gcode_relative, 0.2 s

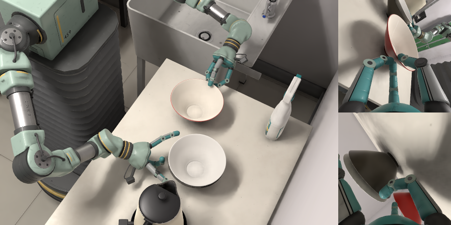R 569 -165 883, 84 35 -42, -53 72 -45, 142, tips 0 -113 126, -18 -10 100, -94 54 130. L 548 180 921, 1 -95 -32, -8 -32 94, 6, tips 0 16 148, 6 -7 143, -4 -7 141. Camera 876 -805 2365, -24 47 -85, 87 49 3

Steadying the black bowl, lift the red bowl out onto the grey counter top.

T1 G91 G1 X-16.6 Y-6.6 Z6.7
T2 G91 G1 X0.0 Y0.0 Z0.0 A0.0 B0.0 C0.0 S10.6
T2 M100 (thumb) 0.0 5.2 0.6
T2 M100 (index) 5.5 -2.5 1.5
T2 M100 (middle) -5.1 -2.4 1.3
